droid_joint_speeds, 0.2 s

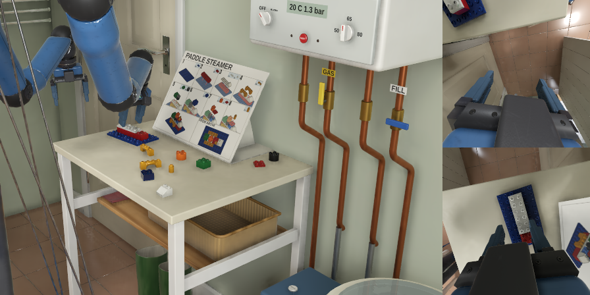R joints -30 34 66 14 -87 -44, 573 134 67, 7 31 -95, 97 -25 -1, 54. L joints 20 21 96 1 -112 -145, 536 376 104, 8 1 -100, -81 59 -6, 94. Torso joints 678. Base. Camera -801 -1161 677, 78 52 -35, 57 -82 2

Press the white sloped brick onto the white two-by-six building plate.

[0.08, -0.66, 1.26, -0.23, -0.60, 0.85, 0.43, 0.00, 0.00, 0.00, 0.00, 0.00, 0.00, 0.00, 0.000, 0.000, 0.000, 0.00]
